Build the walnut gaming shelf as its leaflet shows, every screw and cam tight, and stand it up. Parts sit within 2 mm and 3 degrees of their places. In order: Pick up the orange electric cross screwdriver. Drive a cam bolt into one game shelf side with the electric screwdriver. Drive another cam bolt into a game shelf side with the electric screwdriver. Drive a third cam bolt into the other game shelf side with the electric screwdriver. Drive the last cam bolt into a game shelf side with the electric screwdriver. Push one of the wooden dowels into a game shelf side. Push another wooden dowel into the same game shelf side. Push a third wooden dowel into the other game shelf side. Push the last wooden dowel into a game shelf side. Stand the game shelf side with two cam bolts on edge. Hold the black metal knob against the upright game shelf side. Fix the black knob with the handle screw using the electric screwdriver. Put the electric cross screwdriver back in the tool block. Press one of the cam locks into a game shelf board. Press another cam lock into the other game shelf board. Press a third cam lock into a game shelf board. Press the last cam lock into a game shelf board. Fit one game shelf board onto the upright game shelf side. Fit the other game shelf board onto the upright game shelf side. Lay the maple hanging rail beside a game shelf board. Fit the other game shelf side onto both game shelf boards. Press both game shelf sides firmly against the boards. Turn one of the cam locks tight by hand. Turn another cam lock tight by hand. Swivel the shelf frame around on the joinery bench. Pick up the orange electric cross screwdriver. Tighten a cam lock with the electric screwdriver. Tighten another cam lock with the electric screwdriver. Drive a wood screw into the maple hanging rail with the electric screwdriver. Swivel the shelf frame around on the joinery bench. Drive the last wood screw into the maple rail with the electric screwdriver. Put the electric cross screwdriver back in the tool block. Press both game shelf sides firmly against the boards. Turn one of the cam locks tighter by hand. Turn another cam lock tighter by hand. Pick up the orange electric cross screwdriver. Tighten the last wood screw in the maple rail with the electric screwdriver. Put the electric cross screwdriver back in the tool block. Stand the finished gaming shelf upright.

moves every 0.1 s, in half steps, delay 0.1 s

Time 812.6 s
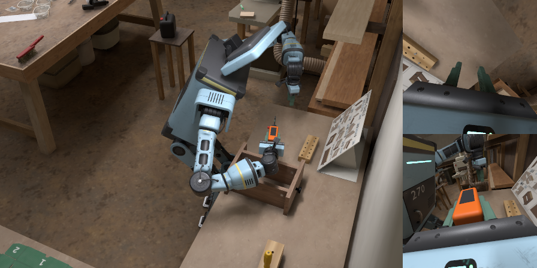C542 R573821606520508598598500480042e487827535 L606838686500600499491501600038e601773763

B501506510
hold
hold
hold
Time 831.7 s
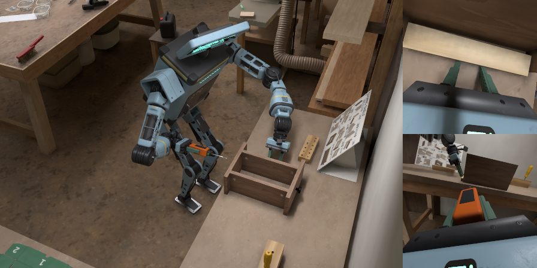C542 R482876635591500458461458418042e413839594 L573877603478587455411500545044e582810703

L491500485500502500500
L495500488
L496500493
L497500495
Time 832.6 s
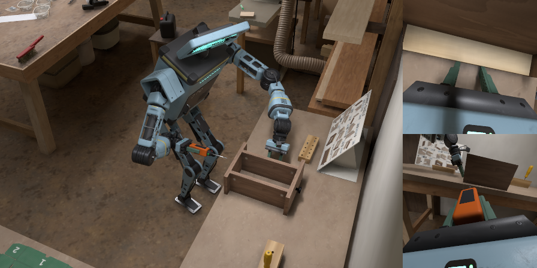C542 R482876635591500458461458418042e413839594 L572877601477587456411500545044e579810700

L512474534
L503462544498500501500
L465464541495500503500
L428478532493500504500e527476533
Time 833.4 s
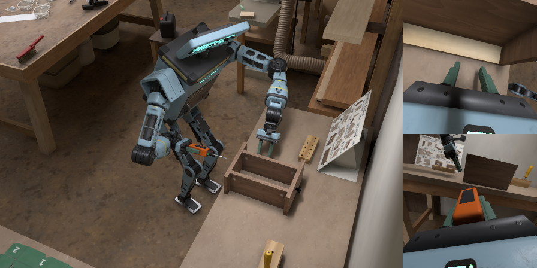C542 R482876635591500458461458418042e413839594 L560868612476584451411500545044e590802713

L480496505498500501500
L478496505
L480498505498502501500
L468498504497504503500e497534503
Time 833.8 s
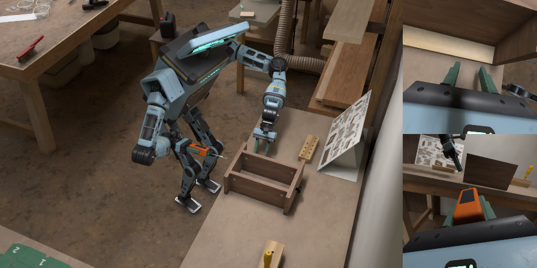C542 R481876635591500458461458418042e413839594 L556867614475583450411500545044e590802714

L462498503499504504500e488590516
L475498508498500501500e473632526
L469496515e454646528
L448494518494498500500e437634519
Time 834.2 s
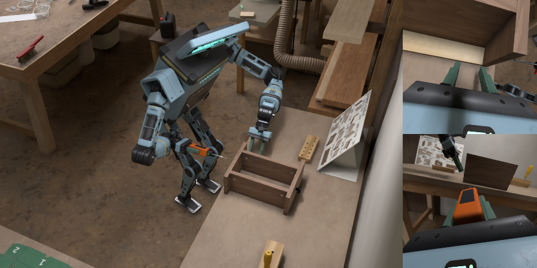C542 R482876635591500458461458418042e413839594 L550866615473581449411500546044e588818717

L439496514493498502486e434604510
L449506498e450560496
L465518483498500501500e465532485
L479524478e467526485
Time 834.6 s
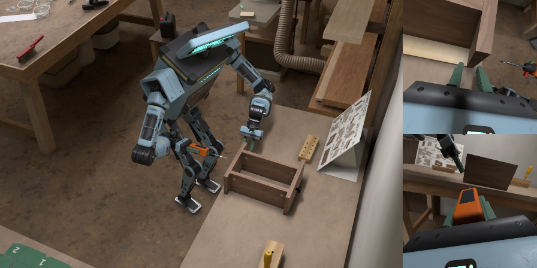C542 R481876635591500458461458418042e413839594 L538867616472579445411500545030e573842718

L488522483e466524487
L492516490e473520493
R500500500 L497510495e482514498
hold
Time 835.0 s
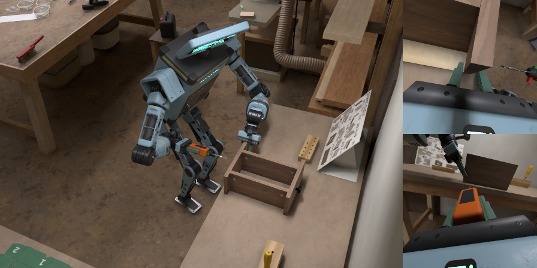C542 R482876635591500458461458418042e413839594 L536871613472579445411500545030e567846716

hold
L500500500500500500470
hold
hold
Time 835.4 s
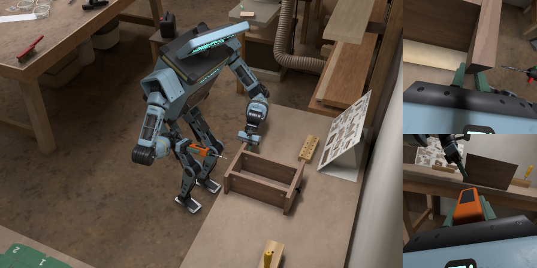C542 R482876635591500458461458418042e414839594 L537871613472579445411500545018e567846716

hold
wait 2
Le494506500
L499500504
L500500506e488512505
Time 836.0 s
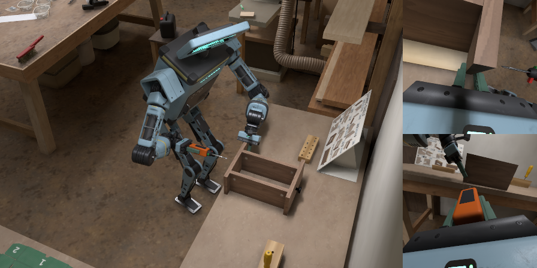C542 R482877635591500458461458418042e413839594 L537871613472579445411500545018e566847716

L502498509e486516505
L502498509e488514505
Le489512503
hold
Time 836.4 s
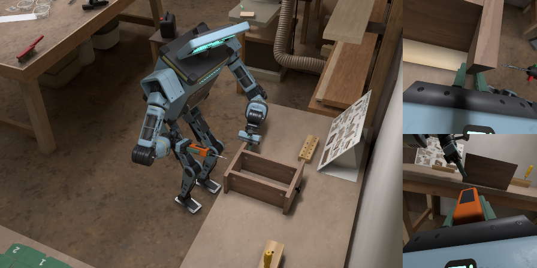C542 R482877635591500458461458418042e413839594 L537871614472579445411500546018e564850717

hold
hold
R506498501
R512498501500502500500e496506507
R522500503e493510513
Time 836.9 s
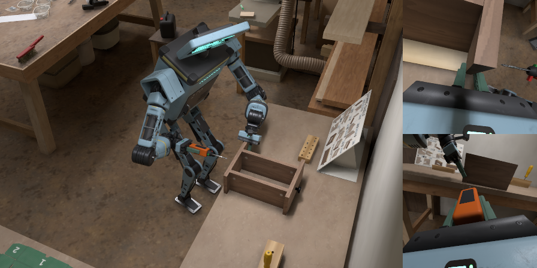C542 R482877635591500458461458418042e414839594 L537871614472579445411500546018e563850717

R528500505500502500500e494514515
R532500504e499516514
R532500504500502500500e506516510
R524498502
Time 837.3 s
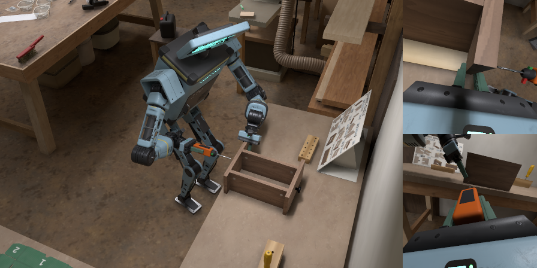C542 R489877635590500456460458419042e413843597 L537871614472579445411500546018e563850717

R516498500
R508498500
R504498501
R502498500
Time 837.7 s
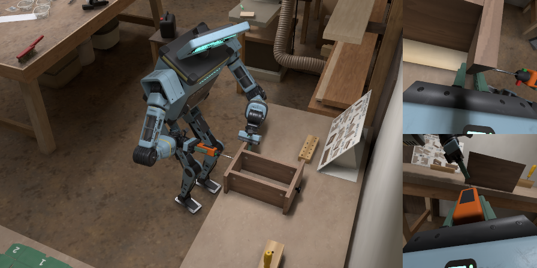C542 R492877635590500455460458419042e414843597 L537871614472579445411500546018e563850717

R502498499
R505498497
R507500498
R507500498
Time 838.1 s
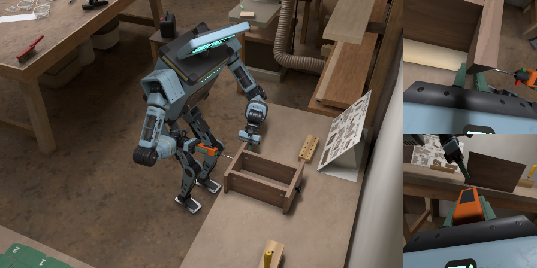C542 R493877635590500455460458419042e415843596 L537871614472579445411500546018e563850717

R504498499
R502498500
R502498500
hold
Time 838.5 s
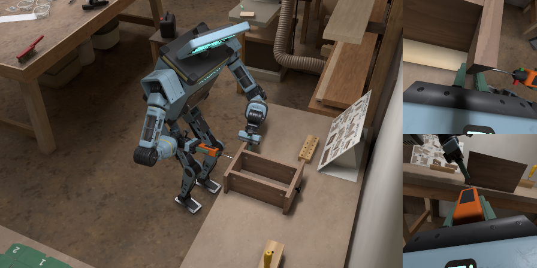C542 R494877634590500455460458419042e415843596 L537871614472579445411500546018e563850717

hold
hold
R502498499
R507498498499502498500
R512498495
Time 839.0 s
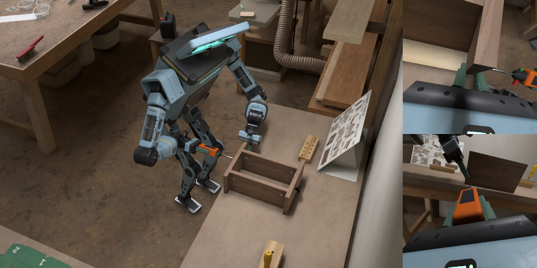C542 R494877634590500455460458419042e415843596 L537871614472579445411500546018e563850717

R514498493
R514498493 L499500504e493506502
R512498495 L497500505e487510503
R509498496 L494498507e483512502
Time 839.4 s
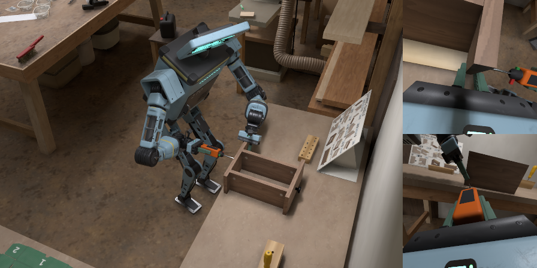C542 R497877633589499455459458419042e417844596 L537871614472579445411500546018e563851717

R509498496 L494498507e483512502
R507498498 L494500507e483512502
L492500506e485512502
R500498500 Le485510501
